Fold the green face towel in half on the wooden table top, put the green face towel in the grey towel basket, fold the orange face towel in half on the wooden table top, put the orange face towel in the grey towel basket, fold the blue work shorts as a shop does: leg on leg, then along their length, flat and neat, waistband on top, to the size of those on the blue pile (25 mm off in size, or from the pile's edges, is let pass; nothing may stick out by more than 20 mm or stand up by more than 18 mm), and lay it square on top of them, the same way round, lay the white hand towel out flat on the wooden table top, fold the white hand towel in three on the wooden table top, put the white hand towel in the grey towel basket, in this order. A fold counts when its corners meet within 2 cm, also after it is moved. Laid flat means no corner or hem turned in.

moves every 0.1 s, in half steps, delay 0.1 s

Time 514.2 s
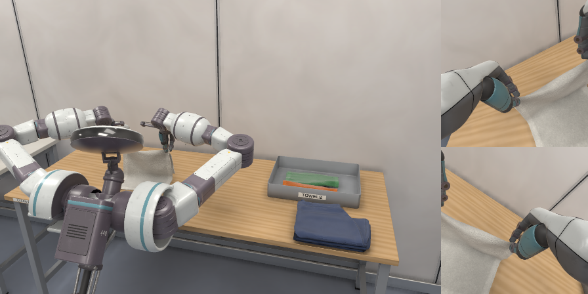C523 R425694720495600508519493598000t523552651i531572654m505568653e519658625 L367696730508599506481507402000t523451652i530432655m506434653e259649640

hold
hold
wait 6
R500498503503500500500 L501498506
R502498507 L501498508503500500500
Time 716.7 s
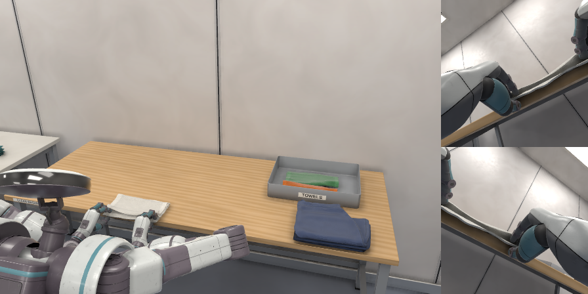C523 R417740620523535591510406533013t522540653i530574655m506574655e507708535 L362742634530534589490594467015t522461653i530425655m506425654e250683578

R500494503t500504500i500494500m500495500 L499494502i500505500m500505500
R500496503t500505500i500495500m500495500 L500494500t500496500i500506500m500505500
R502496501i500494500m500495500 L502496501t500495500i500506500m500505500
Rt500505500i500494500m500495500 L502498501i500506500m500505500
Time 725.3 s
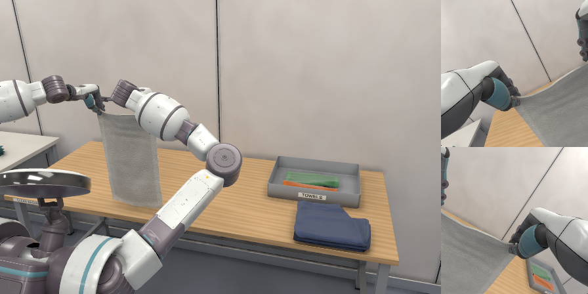C523 R422617635510588546524453585000t522546654i529564655m506563654e502630533 L367618650518588543476547415000t522453654i531436655m506439654e252602545

hold
hold
hold
hold
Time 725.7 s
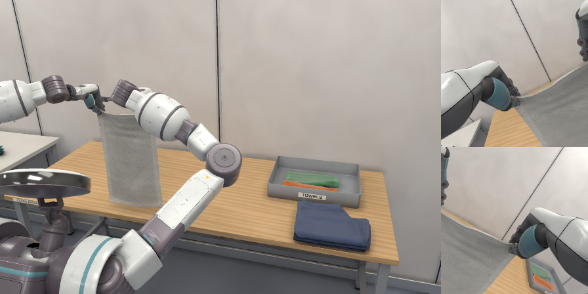C523 R422617635510588546524453585000t522546654i529564655m506563654e502630533 L367618650518588543476547415000t522453654i531436655m506439654e252602545

hold
hold
hold
hold
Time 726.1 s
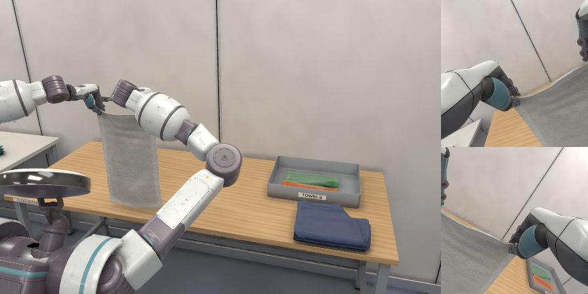C523 R422617635510588546524453585000t522546654i529564655m506563654e502630533 L367618650518588543476547415000t522453654i531436655m506439654e252602545

hold
hold
hold
hold
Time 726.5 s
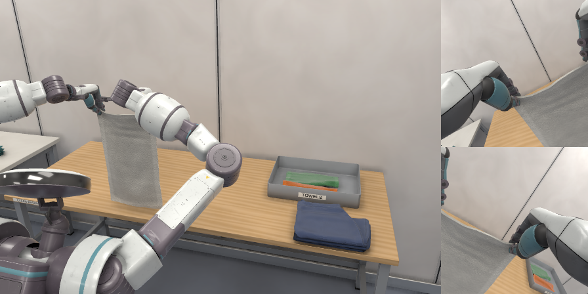C523 R422617635510588546524453585000t522546654i529564655m506563654e502630533 L367618650518588543476547415000t522453654i531436655m506439654e252602545

hold
hold
hold
hold
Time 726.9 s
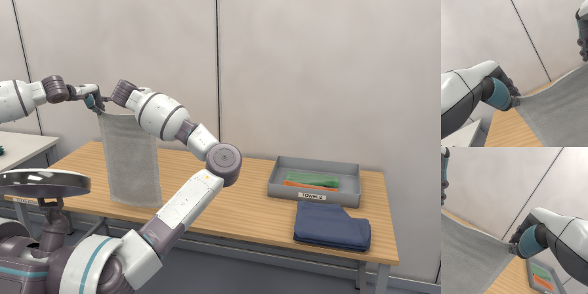C523 R422617635510588546524453585000t522546654i529564655m506563654e502630533 L367618650518588543476547415000t522453654i531436655m506439654e252602545

hold
hold
hold
hold
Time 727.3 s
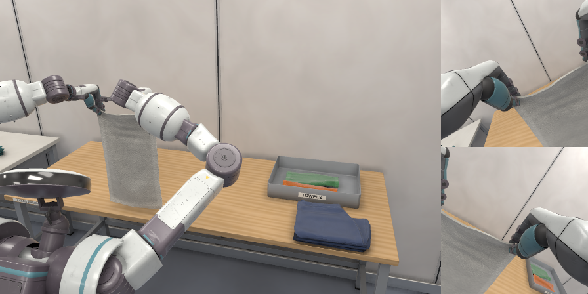C523 R422617635510588546524453585000t522546654i529564655m506563654e502630533 L367618650518588543476547415000t522453654i531436655m506439654e252602545

hold
hold
hold
hold
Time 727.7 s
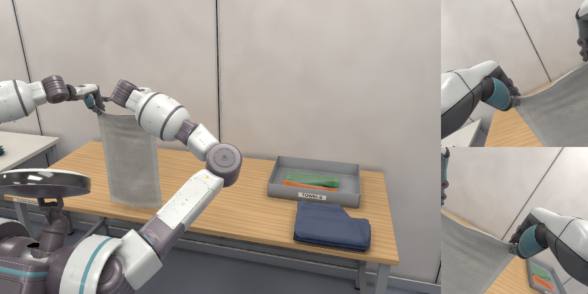C523 R422617635510588546524453585000t522546654i529564655m506563654e502630533 L367618650518588543476547415000t522453654i531436655m506439654e252602545

hold
hold
hold
hold
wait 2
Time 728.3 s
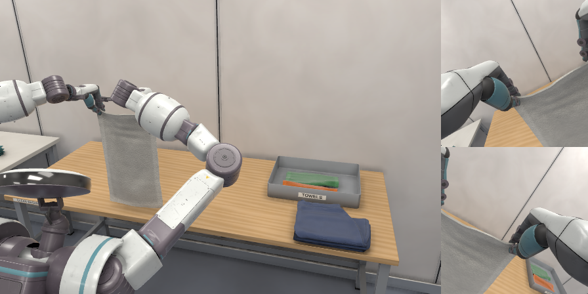C523 R422617635510588546524453585000t522546654i529564655m506563654e502630533 L367618650518588543476547415000t522453654i531436655m506439654e252602545

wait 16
R501500496497500500500 L498500496
R497500490 L497502490
R495500484 L496504485
R493502480 L494504481497500500500
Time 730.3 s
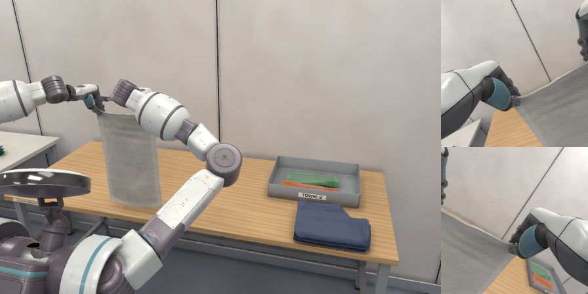C523 R422617634509589545525454585000t522546654i529564655m506563654e502629533 L366618649518588543476547415000t522453654i531436655m506439654e252603544

R495502479497500500500 L493502480
R495502479 L494504478
R495502479497500500500e504492491 L494504478497500500500
R494502478497500500500 L493504480496500502500
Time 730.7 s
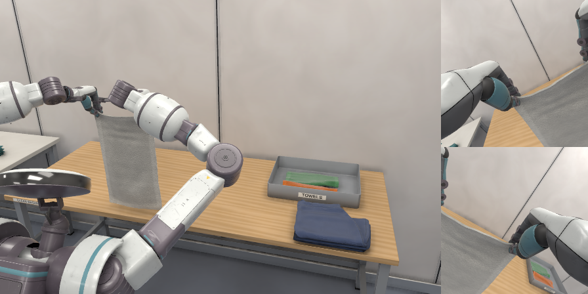C523 R421617631509589545525455586000t522546654i529564655m506563654e502629532 L365619646518589543476546415000t522453654i531436655m506439654e250603542

R494500478 L494502478
R494502478497500500500 L494504478
R494502478497500500500 L494504478497500500500
R493502480497500500500 L493504480
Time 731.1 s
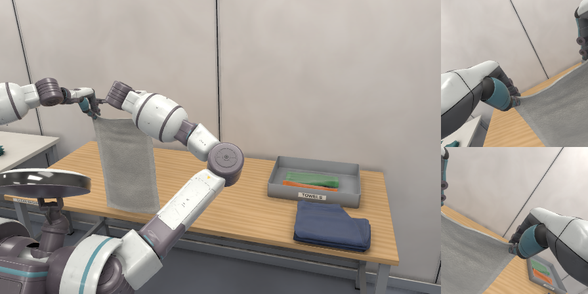C523 R420618625509590543525456586000t522546654i529564655m506563654e503628530 L364620640517589541475545414000t522453654i531436655m506439654e247604540

R494502481497500500500 L494504481497500500500
R495502484 L495504484
R497500488 L497502488499500502500
R499500492499500502500 L499500492
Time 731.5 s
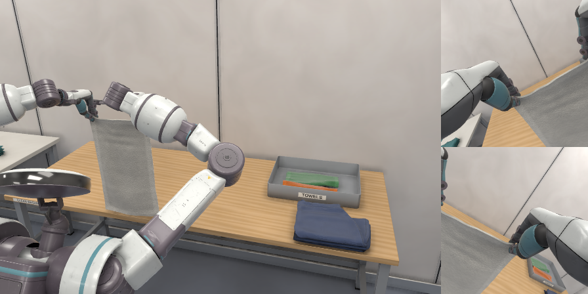C523 R418618621509590542525457587000t522546654i529564655m506563654e503628530 L363621636517590540475543413000t522453654i531436655m506439654e245604538

hold
hold
hold
hold
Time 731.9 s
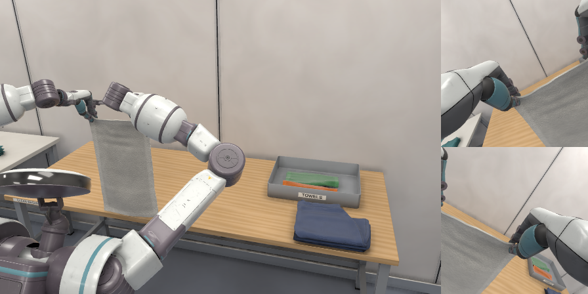C523 R418618620508591542525458587000t522546654i529564655m506563654e504628529 L362621635517590540475543413000t522453654i531436655m506439654e245604538

R498498499
R499502502 L499504502
R501508506498500499500 L501510506497500500500
R503516510497500500500 L502516511
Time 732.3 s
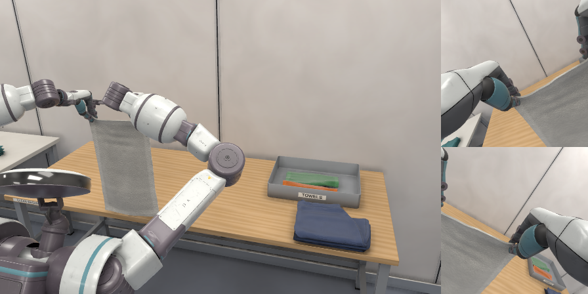C523 R418618620508591542525458587000t522546654i529564655m506563654e504628530 L362621635517590540475543413000t522453654i531436655m506439654e245604538

R505522516e503510502 L505520516497500500500
R507524520497500500500e502510504 L507522520497498500500
R508520523497500500500e501510506 L508518523497500500500
R507516525496500502500e496508509 L508514526497500500500
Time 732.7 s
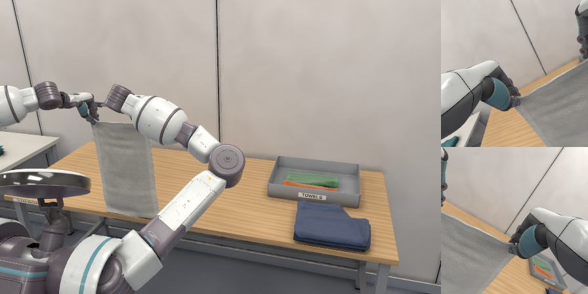C523 R419622623508591540525459588000t522546654i529564655m506563654e504630530 L363624638517591538475541412000t522453654i531436655m506439654e247605540

R507514528496500502500e497508508 L506514529496500502500
R508512530 L508512530496500502500
R510512530497500500500 L510512530497500500500
R509514529497500500500 L510516527497500500500
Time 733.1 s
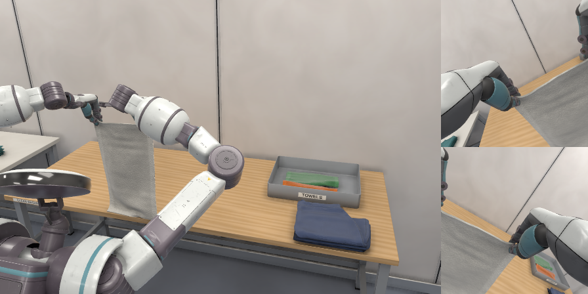C523 R420626629507592538525462589000t522546654i529564655m506563654e503631532 L364628644515592535475538411000t522453654i531436655m506439654e250604544

R508516526497500500500 L507516528497500500500
R508518526499500502500 L506516526e512506521
R508518526499500502500 L508518526497500500500
R508518526497500500500 L508518526
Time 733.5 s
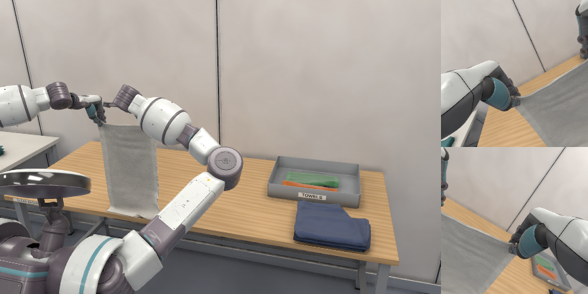C523 R422629635507593536526464590000t522546654i529564655m506563654e502634534 L366631650515593533474536410000t522453654i531436655m506439654e253604547

R507520525497500500500 L510518524497500500500
R507520525497500500500 L507518525
R505520524496500502500 L507518525497500500500
R507518525496500502500e495504506 L507520525496500502500
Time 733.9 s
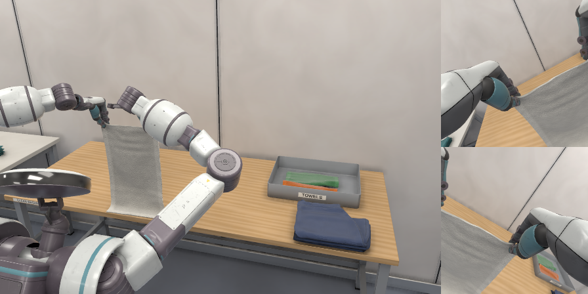C523 R424633640506594534526466590000t522546654i529564655m506563654e502636536 L368635655515594531474534410000t522453654i531436655m506439654e256605551

R507518525496500502500 L507520525496500502500
R508518523 L508520523496500502500
R508520523496500502500 L508520523494500501500
R508522523494500501500 L507520525
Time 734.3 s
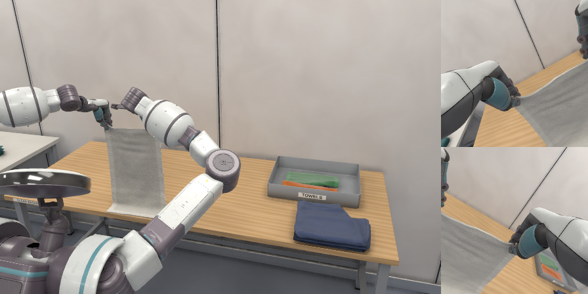C523 R425637645505595531526469591000t522546654i529564655m506563654e501638538 L369639660513595529474531409000t522453654i531436655m506439654e260605555

R507522525494500501500 L507522525496500502500
R505522524 L505522524496500502500
R506522522496500502500 L506520522494500501500
R506522522496500502500 L506522522
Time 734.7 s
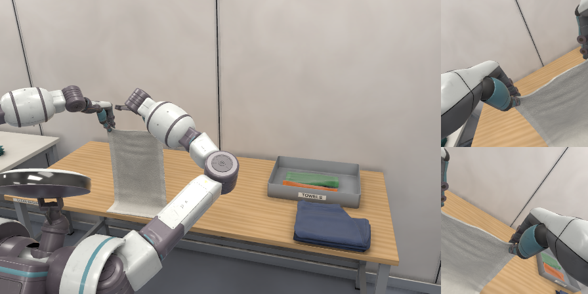C523 R426641649504596528526472592000t522546654i529564655m506563654e499640540 L370643664513596526473528408000t522453654i531436655m506439654e263606558

R506522522496500502500 L508522523497500500500
R506524522496500502500 L508524523496500502500
R508522523496500502500e495506506 L506524522494498501500
R506522522497500500500 L505522521494500501500
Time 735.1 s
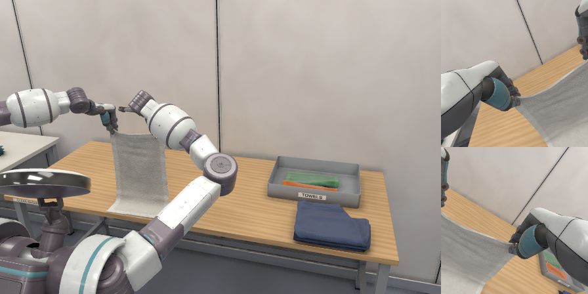C523 R428646654503597524527476593000t522546654i529564655m506563654e498643542 L372648669512597522473525407000t522453654i531436655m506439654e267607562

R507518518497500500500 L504518518
R503516512497500500500 L504516515497500500500
R502512511497500500500 L505512511
L502506507
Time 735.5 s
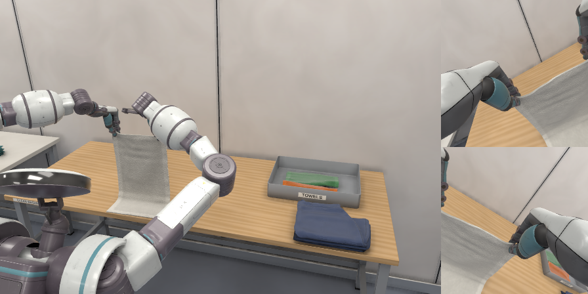C523 R429650658502598522527479594000t522546654i529564655m506563654e497644544 L373653673511597519473522406000t522453654i531436655m506439654e270608565

R500502503
hold
hold
L500500500499500502500
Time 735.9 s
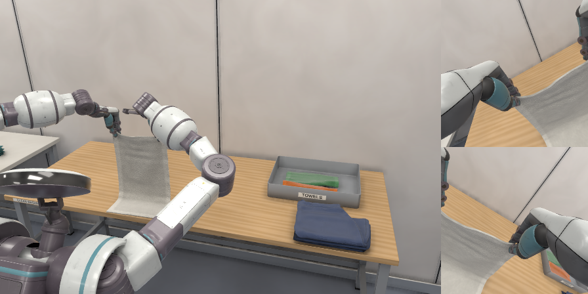C523 R429651659502598521527479594000t522546654i529564655m506563654e497645544 L373654674511598519473521406000t522453654i531436655m506439654e270608566

hold
hold
hold
hold
